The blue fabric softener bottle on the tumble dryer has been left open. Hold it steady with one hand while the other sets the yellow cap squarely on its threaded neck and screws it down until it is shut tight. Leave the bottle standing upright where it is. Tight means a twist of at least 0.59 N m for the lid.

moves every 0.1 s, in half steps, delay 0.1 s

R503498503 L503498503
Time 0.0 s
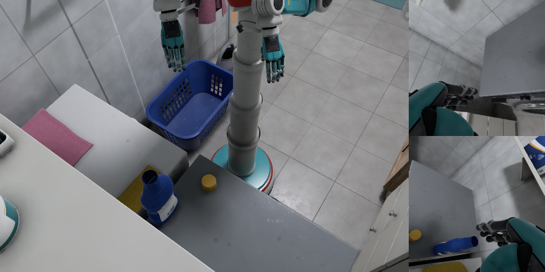C559 R478649398500600500516500401064t510492581i514569582m503570583r492570580l481569568e443620458 L533668402500600500484500599063t510508581i514431582m503430583r492430580l481431568e570651452

Lt500501500i500498500
Lt500505498i500493497m500496498r500498499
Lt500511494i500488493m500490494r500493496l500496498
L501500504t499514491i500482488m500487492r500487492l499492494
Lt500512490i500488491m500488492r500486491l498488489
Li500492493m500490493r500491494l498488489
Li500495495r500494495
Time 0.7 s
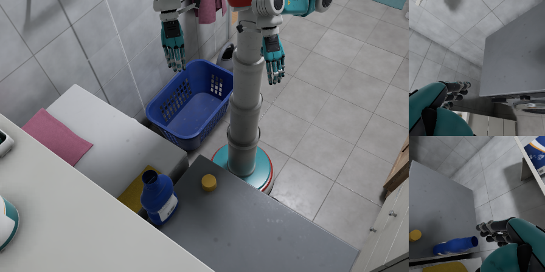C559 R478649398500600500516500401064t510492581i514569582m503570583r492570580l481569568e443620458 L533668402500600500484500599063t509521573i514416574m503418575r492418573l481425563e570651452

hold
Li500497496l500498497
hold
Li500498497
Rr500497501
Ri501500500m501500500r500482499l501490504
Rr501461485l503470501
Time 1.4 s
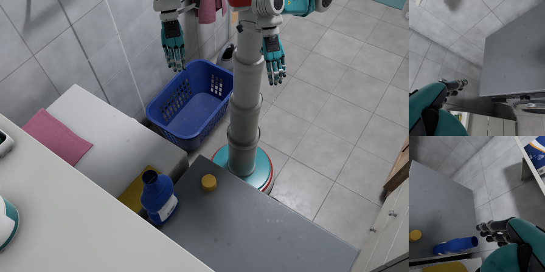C559 R478649398500600500516500401064t510492581i514569582m503570583r492570580l481569568e443620458 L533668402500600500484500599063t510524570i514413572m503412571r492412568l480418556e570651452

Ri502500500m501500500r502461468l505458485
Rm501500500r501477467l504469469
Rr501493479l501487472
Rl500499486
Rr500500498l500501496
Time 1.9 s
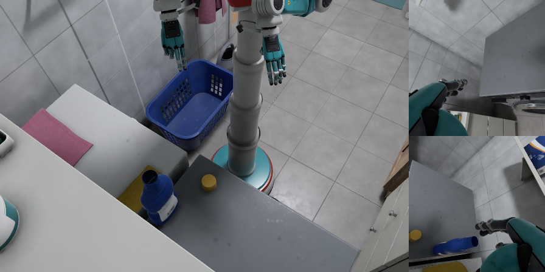C559 R478649398500600500516500401064t510492581i516569582m504570583r493526547l486525544e443620458 L533668402500600500484500599063t510524569i514412571m503412571r492412568l480418556e570651452

Rr500501497l500500498
hold
Rr500500499l500500499
R497494499499504498500 L503492497498498505500
R493484492496508495500 L506484492493494511500
R484466478494518487500 L510468480484488522500
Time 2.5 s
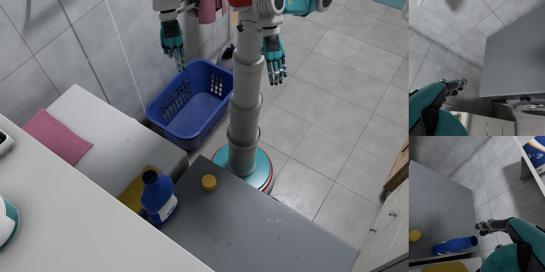C559 R478649398501600500514500401064t510492581i516569582m504570583r493526544l486526540e443620458 L533667401498600499483501599063t510524569i514412571m503412571r492412568l480418555e570651452

R472450463491528480500 L514452466476482534500
R467440454490534476500 L515442457471478540500e513496489
R465436453488534477500 L515440457470476542500e524492477
R465436453488536477500 L515440457471476544500e529488473
R467436452488536477500 L515440457471478544500e527486474
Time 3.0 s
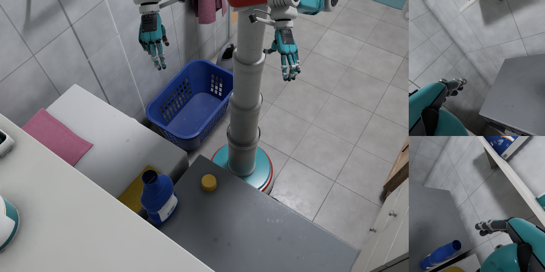C559 R470635386519598489487491401064t510492581i516569582m504570583r493526544l486526540e442619454 L535654390469591474463514592063t510524569i514411570m503412571r492412568l480418555e574650450

R467436454488536477500 L513440457470478542500e522484473
R465438455487534475500 L513442457470476542500e512486475
R465438455489534474500 L513442457471476544500e507488477
R465438455490536476500 L511442458471478544500e498490477
R465438455488536477500 L510442456470478542500e493490475
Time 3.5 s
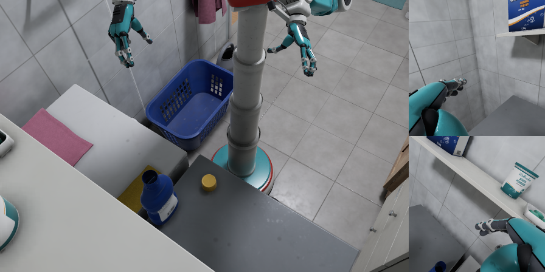C559 R461618372534590471453489412064t510492581i516569582m504570583r493526544l486526540e441612446 L538638377447563443439518577063t510524569i514411570m503412571r492412568l480418555e579646444

R467438454488536477500 L512442456470476542500e492486471
R468436456488534477500 L512442456471476544500e493482467
R468436456488534477500 L511444458473478543500e489478463
R471442459488532479500 L510448461473480539500e487478462
R475450464489530481500 L509452465476480536500e482478466
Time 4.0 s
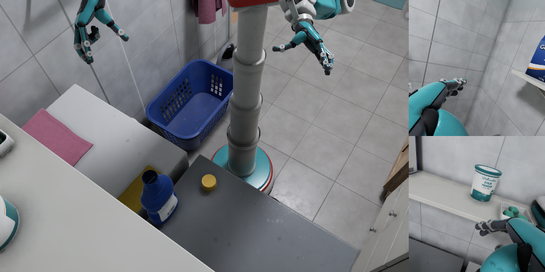C559 R451602358540577451426495433064t510492581i516569582m504570583r493526544l486526540e440593439 L540622364444523420419508559063t510524569i514411570m503412571r492412568l480418555e578643436

R483462474493522486500 L506462475482484527500e479484476
R491474486495514491500 L504476486487490517500
R497486497496508495500 L503488497493496509500
L503494503
hold
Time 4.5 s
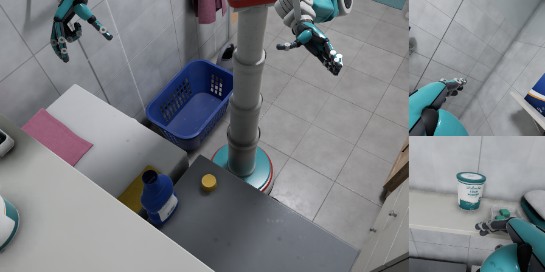C559 R447594352539571441417500445064t510492581i516569582m504570583r493526544l486526540e443583436 L541615358450503413413500550063t510524569i514411570m503412571r492412568l480418555e574640431

R504498505 L503498503
hold
hold
hold
hold
R503498509 L505498507
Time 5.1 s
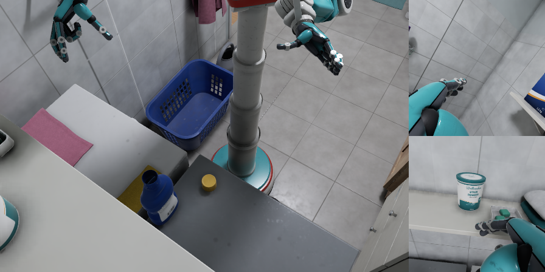C559 R447594352539571441417500445064t510492581i516569582m504570583r493526544l486526540e444582435 L541615358450503413413500550063t510524569i514411570m503412571r492412568l480418555e574639431

R505498513
L505498507
hold
hold
L503498503
hold
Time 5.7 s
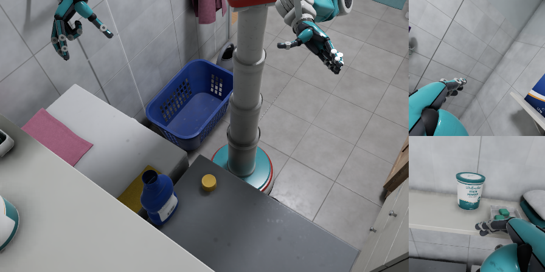C559 R448594353539571441417500445064t510492581i516569582m504570583r493526544l486526540e443583436 L541614358450504413413500550063t510524569i514411570m503412571r492412568l480418555e574640431

R504498505
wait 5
R504502505 L503502503
R504508505e502506495 L503508503e497508497
R502516506e503514497 L504516505e496516495
R502522506e503520497 L502522506e496522495
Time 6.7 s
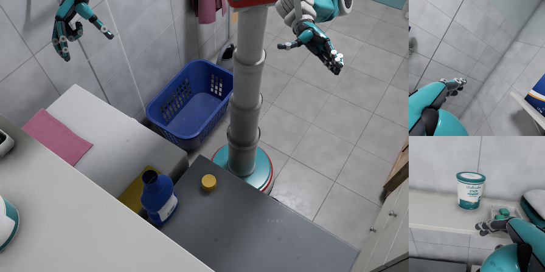C559 R448595352539571441417500445064t510492581i516569582m504570583r493526544l486526540e443584436 L541615358450503413413500550063t510524569i514411570m503412571r492412568l480418555e574640431

R504526505e503524497 L501526504e496526495
R504534505e503530497 L503532503e496532495
R502540506e503534497 L503540503e497538497
R502546506e501538497 L503546503e497542499
R505550507e501542497 L501552504e498544501
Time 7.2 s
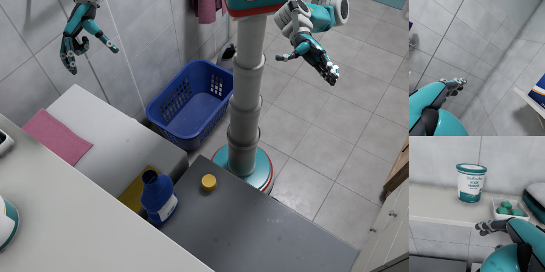C559 R448604352539571441417500445064t510492581i516569582m504570583r493526544l486526540e443592436 L541624358450503413413500550063t510524569i514411570m503412571r492412568l480418555e574649431

R505548507e501542497 L502548506e497544499
R502544506e503540497 L504544505e497544499
R502542506e502540495 L503544503e497542497
R504542505e502540495 L503544503e497542497
R504542505e502540495 L503542503e497542497
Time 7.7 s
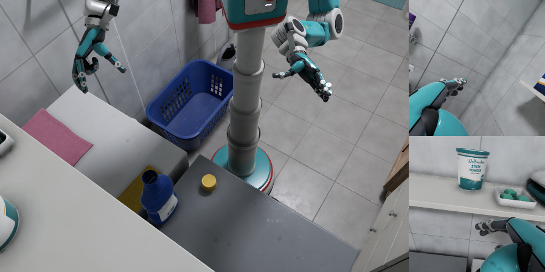C559 R448617353539571441417500445064t510492581i516569582m504570583r493526544l486526540e443604436 L541637358450504413413500550063t510524569i514411570m503412571r492412568l480418555e574661432

R502542506e503538497 L503542503e497542497
R502542506e503540497 L501542504e497542497
R504544505e502540495 L501542504e497542497
R504542505e502540495 L503540503e499540496
R502538506e502538495 L503540503e499540496
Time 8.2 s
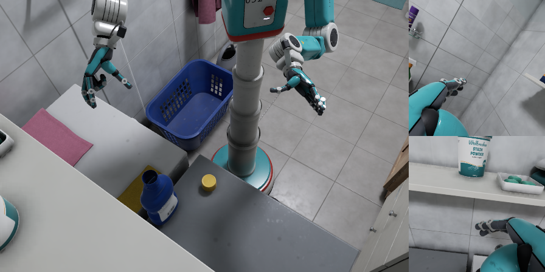C559 R448629352539571441417500445064t510492581i516569582m504570583r493526544l486526540e443615436 L541649358450504413413500550063t510524569i514411570m503412571r492412568l480418555e574673432

R502540506e503540497 L504542505e497540497
R504542505e502538495 L502542506e497540497
R504540505e502538495 L501540504e497540497
R502538506e502538495 L503538503e496540495
R502540506e502538495 L503538503e498540494
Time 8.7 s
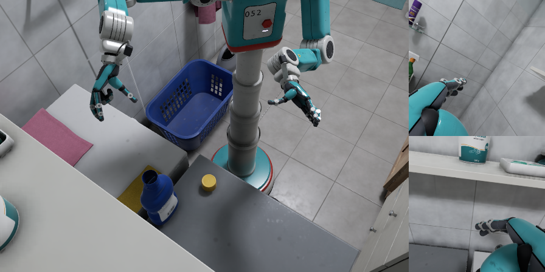C559 R448640352539571441417500445064t510492581i516569582m504570583r493526544l486526540e443626436 L541660358450504413413500550063t510524569i514411570m503412571r492412568l480418555e574684432

R502544506e501540496 L501542504e499542496
R504542505e502540495 L501544504e497542497
R504540505e502540495 L503542503e497542497
R502538506e502540495 L503538503e498540494
R501542504e501542496 L503542503e498542494
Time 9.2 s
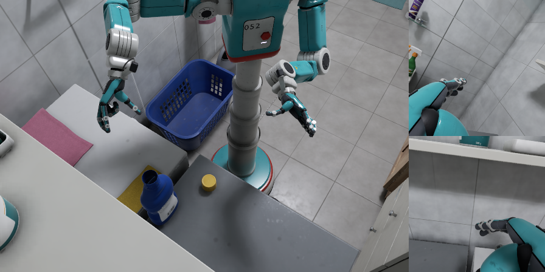C559 R448651352539571441417500445064t510492581i516569582m504570583r493526544l486526540e443638436 L541671358450504413413500550063t510524569i514411570m503412571r492412568l480418555e574696432

R501546504e501544496 L503546503e497544497
R504542505e501542496 L501542504e497542497
R504538505e501538497 L501538504e498540494
R502538506e502538495 L503540503e498540494
R502542506e501542496 L503542503e497542497
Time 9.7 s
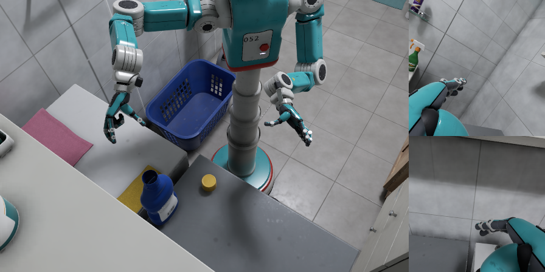C559 R448662352539571441417500445064t510492581i516569582m504570583r493526544l486526540e443650436 L541682358450504413413500550063t510524569i514411570m503412571r492412568l480418555e574707431

R502542506e501542496 L501542504e497542497
R501540504e501540496 L501540504e496542495
R503542503e501542496 L503542503e498542494
R504540505e501542496 L503540503e498542494
R502542506e501542497 L501542504e498542494
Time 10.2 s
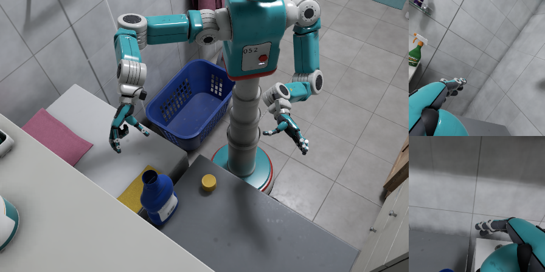C559 R448674352539571441417500445064t510492581i516569582m504570583r493526544l486526540e443662436 L541694358450504413413500550063t510524569i514411570m503412571r492412568l480418555e574719431

R502542506e501542496 L501540504e496542495
R502540506e501542496 L503540503e496542495
R504540505e501542496 L503540501e498542494
R504540505e501542496 L501542502e498542494
R501538504e501540496 L501538504e498542494
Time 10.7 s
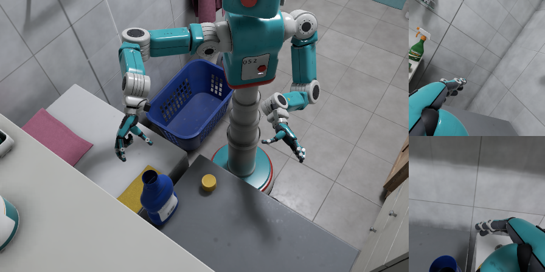C559 R448685352539571441417500445064t510492581i516569582m504570583r493526544l486526540e442674436 L541705358450504413413500550063t510524569i514411570m503412571r492412568l480418555e574731431

R501534504e502538495 L501532504e497540492
R502526506e503532497 L503526503e497534491
R502518506e501520497 L503520503e497524492
R502512506e501510497 L501512504e499514496
hold
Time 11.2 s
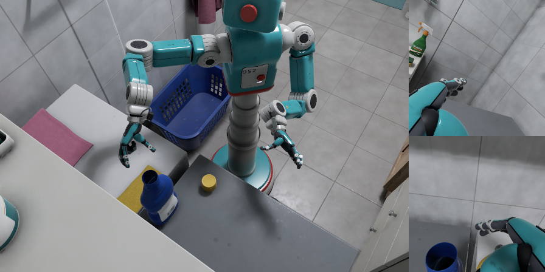C559 R448693352539571441417500445064t510492581i516569582m504570583r493526544l486526540e443684435 L541713358450504413413500550063t510524569i514411570m503412571r492412568l480418555e574741429

hold
L503500503
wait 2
E499497
E492479
E480449
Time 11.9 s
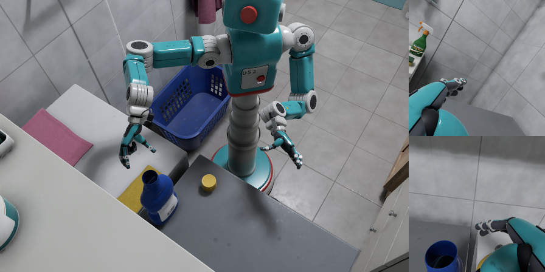C559 R448694353539571441417500445064t510492581i516569582m504570583r493526544l486526540e443684435 L541714358450503413413500550063t510524569i514411570m503412571r492412568l480418555e574741429

E468417
E460397
E459395
E466413
E479445
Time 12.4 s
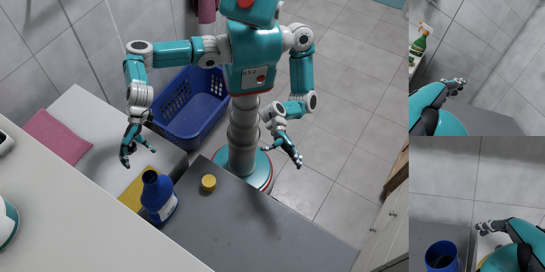C559 R448694353539571441417500445064t510492581i516569582m504570583r493526544l486526540e443684435 L541714358450504413413500550063t510524569i514411570m503412571r492412568l480418555e574741429

hold
hold
hold
hold
hold
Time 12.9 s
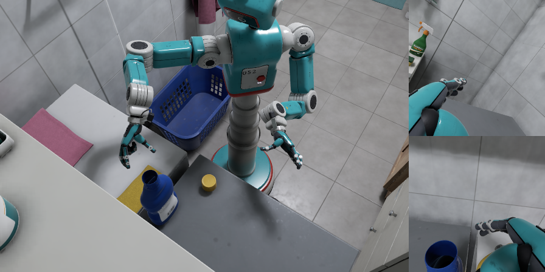C559 R448694353539571441417500445064t510492581i516569582m504570583r493526544l486526540e443684435 L541714358450504413413500550063t510524569i514411570m503412571r492412568l480418555e574741429

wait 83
R506504501
R507510496
R512522485
R517532478
R520534475
R521534477
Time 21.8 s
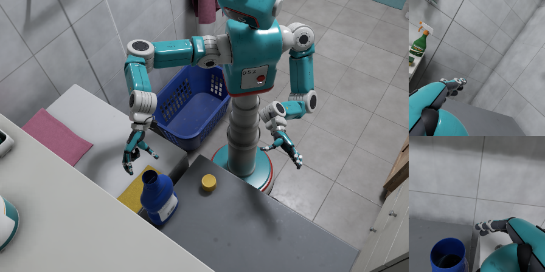C559 R450699349539571441417500445064t510492581i516569582m504570583r493526544l486526540e444682433 L541714358450504413413500550063t510524569i514411570m503412571r492412568l480418555e574741429

R519528481
R516522485
R511514491
R507508496
hold
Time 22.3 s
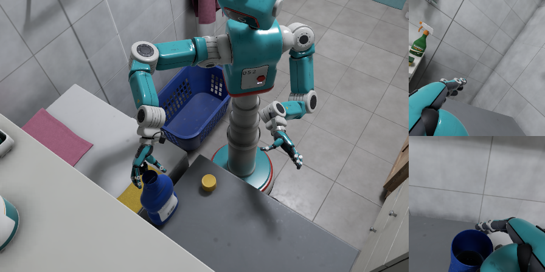C559 R454706343539571441417500445064t510492581i516569582m504570583r493526544l486526540e447679428 L541714358450504413413500550063t510524569i514411570m503412571r492412568l480418555e574741429

hold
hold
Rt500507501i500493501m500495500
hold
Rt500506500m500495500
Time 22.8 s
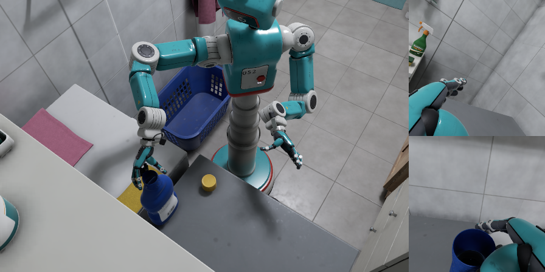C559 R454706343539571441417500445064t510494582i516568583m504569583r493526544l486526540e447679427 L541714358450504413413500550063t510524569i514411570m503412571r492412568l480418555e574741429

Rt500504500i500496500m500495500
Rt500504500m500495500
Rt500505500i500497500m500495500
Rt500505500i500497500m500495500
Rt500505500i500497500m500495500
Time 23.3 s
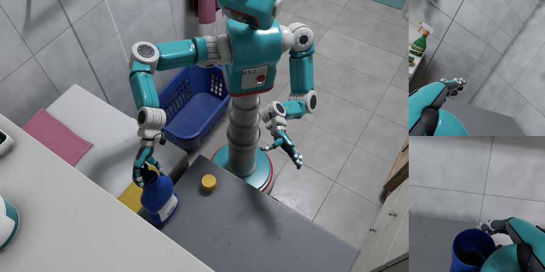C559 R454706343539571441417500445048t510502582i516560583m504560583r493526544l486526540e447679427 L541714358450504413413500550063t510524569i514411570m503412571r492412568l480418555e574741429

Rt500505500i500497500m500495500
Rt500505500i500496500m500501500
R503500505t500504500m500501500
Rt500506500i499498500m500496500
Rt501521495i499490499m500487498r500500498l500500499
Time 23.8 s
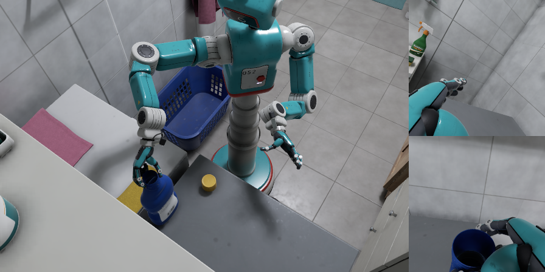C559 R454706343539571441417500445040t510508582i516557583m504559583r493526544l486526540e447679427 L541714358450504413413500550063t510524569i514411570m503412571r492412568l480418555e574741429

Rt503534487i498482497m499480495l501500498
Rt504537483i498479496m499479494
Rt502530489i498482497m499481495r500500498l501500498
Rt501530488m500480495
Rt502534485i498480496m500479494r500500498l500500498
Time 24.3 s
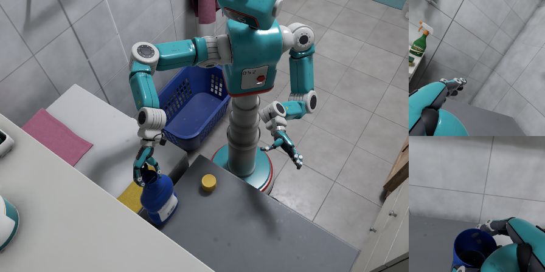C559 R454707343539571441417500444035t511512582i516555583m504557583r493527541l486526538e447679427 L541714358450504413413500550063t510524569i514411570m503412571r492412568l480418555e574741429

Rt503537482i498478495m500477493
Rt501529489i498483497m500481495r500500498
Rt501527490i498485497m499483495l500500498
Rr500500498
Rt501528490m499483496l500501499
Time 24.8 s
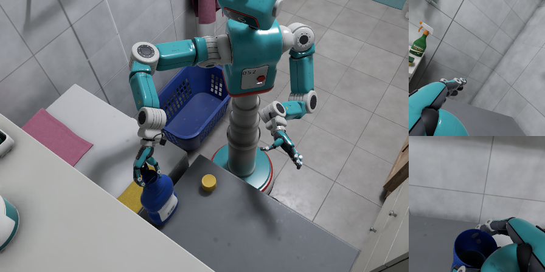C559 R454707343539571441417500445035t511511582i516554583m504557583r494527539l486526535e447679427 L541714358450504413413500550063t510524569i514411570m503412571r492412568l480418555e574741429

hold
Rt501531488i499485497m500482495r500501499
Rt502533487i499484497m500481495
Rt501528490i499486498m500484496l500501499
Rr500501499
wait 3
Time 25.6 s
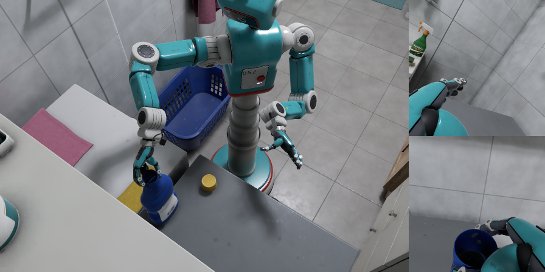C559 R454707343539571441417500445035t511511582i516554583m504556583r494528537l486528533e447679427 L541714358450504413413500550063t510524569i514411570m503412571r492412568l480418555e574741429

hold
hold
hold
hold
hold
hold
hold
hold
hold
hold
hold
hold
hold
hold
hold
hold
hold
hold
hold
hold
hold
hold
hold
hold
hold
hold
hold
hold
hold
hold
hold
hold
Rt500528490i498486498
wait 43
R503488505
R503478505 L499498503
R511472502t501530488i498484497m501483495 L497498502
R520470501t503534486i498483497m501481495 L495500503500502500500
R535472499t506537483i498481496m500479494 L496500505500504500500
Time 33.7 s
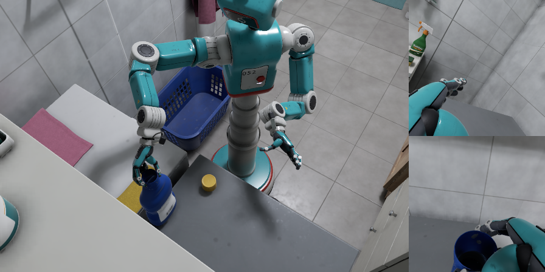C559 R454704342539571441417500445035t507510582i516554583m504556583r494529537l486528533e448678427 L540714358450504413413500550063t510524569i514411570m503412571r492412568l480418555e574741429

R549480495t507538481i498481495m499478493 L498500504
R567488490t508539481 L497498502498504501500
R581492486 L494498502
R590494488 L494500502500502500500
R589496491 L495500503500504500500
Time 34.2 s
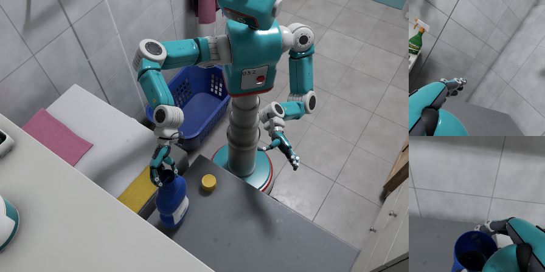C559 R469701339539571441417500445034t507510582i516553583m506556583r494529537l486528533e455672422 L539714358447503415415500553063t510524569i514411570m503412571r492412568l480418555e574741429

R588496496 L495500503
R588494501t508538480m498479493e543498463 L495500503500504500500
R589494505e536510463 L495498503
R586494509e535516461 L494498502500502500500
R581496512e536516463 L494500502500504500500
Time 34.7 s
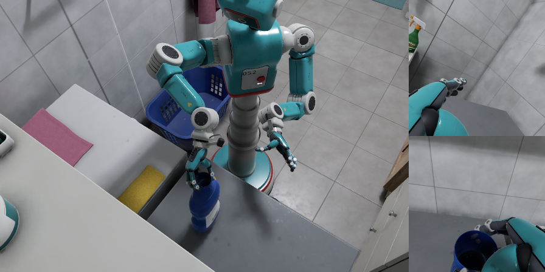C559 R492701337539571441417500445034t509511582i516553583m506556583r494529537l486528533e465669413 L537715358445503416416500555063t510524569i514411570m503412571r492412568l480418555e573741429

R575500514e536516467 L495500503
R562502512e534516471 L495500503500502500500
R548506512 L494498502500502500500
R533510510 L494498502500504500500
R520512509e514516484 L495500503
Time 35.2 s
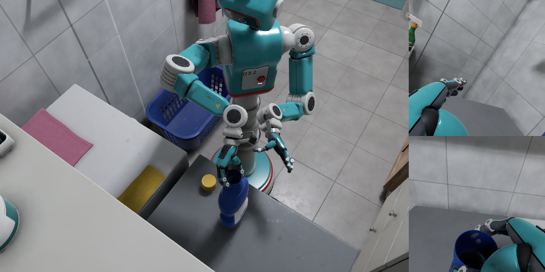C559 R510702339539571441417500445034t511511582i516554583m505556583r494529537l486528533e473672406 L535715357443504418418500557063t510524569i514411570m503412571r492412568l480418555e572741428

R509512506
R503510505
L500498504
hold
R500496504 L502498503
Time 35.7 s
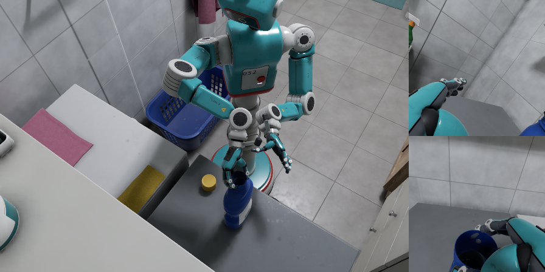C559 R513706339539571441417500445034t510511582i516554583m505556583r494529537l486528533e474674405 L534715357442504419419500558063t510524569i514411570m503412571r492412568l480418555e572741428

hold
hold
hold
hold
hold
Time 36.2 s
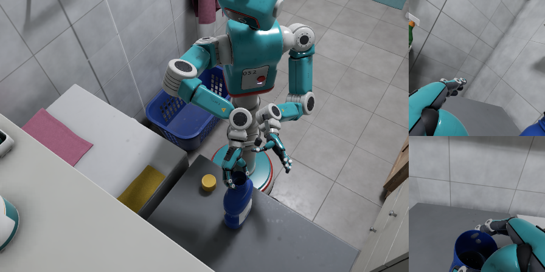C559 R513706339539571441417500445034t511511582i516554583m505556583r494529537l486528533e474674405 L534715357442504419419500558063t510524569i514411570m503412571r492412568l480418555e572741428

hold
hold
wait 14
Rt505537481i498480495m498478492
hold
hold
